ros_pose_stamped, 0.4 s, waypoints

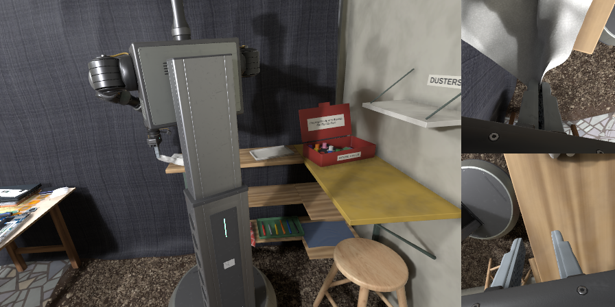R 392 -155 161, 0 0 -100, 91 -42 0, 34. L 552 113 66, 0 0 -100, -92 39 0, 3. Base. Camera -852 238 548, 86 -36 -36, -42 -90 -8
right_pose: {position: {x: 0.3917, y: -0.1548, z: 0.1610}, orientation: {x: -0.842, y: -0.539, z: 0.000, w: 0.000}}
right_gripper: {position: 0.0344}
left_pose: {position: {x: 0.5515, y: 0.1132, z: 0.0658}, orientation: {x: -0.552, y: 0.834, z: 0.002, w: 0.001}}
left_gripper: {position: 0.0026}
base: {forward: 0.0000, left: 0.0000, turn_left: 0.000}

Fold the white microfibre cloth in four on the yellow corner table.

right_pose: {position: {x: 0.3916, y: -0.1546, z: 0.1608}, orientation: {x: -0.842, y: -0.539, z: 0.000, w: 0.000}}
left_pose: {position: {x: 0.5686, y: 0.1416, z: 0.0583}, orientation: {x: -0.550, y: 0.835, z: 0.002, w: 0.001}}
left_gripper: {position: 0.0016}
base: {forward: -0.0002, left: -0.0002, turn_left: 0.000}
